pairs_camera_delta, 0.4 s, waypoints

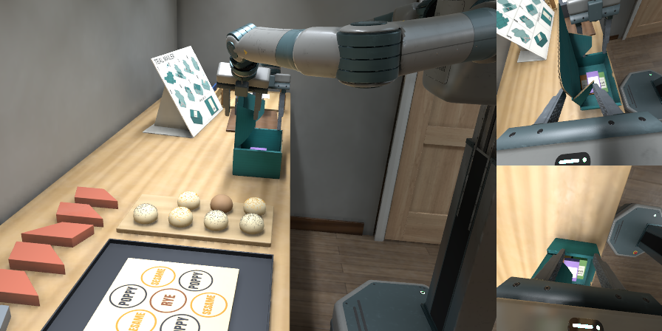R 59 -130 1392, -7 98 17, 99 8 -6, 71. L -18 -148 1194, -4 50 87, 99 13 -3, 68. Base. Camera 489, 5 -93 -37

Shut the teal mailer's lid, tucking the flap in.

R: position x=-1 y=+11 z=+6 rotation rx=+0.4 ry=-0.2 rz=-0.2 grip=+1 | L: position x=+7 y=-64 z=-11 rotation rx=-15.4 ry=-6.6 rz=-5.5 grip=+35 | base forward=+0 left=+0 turn_left=+0.0
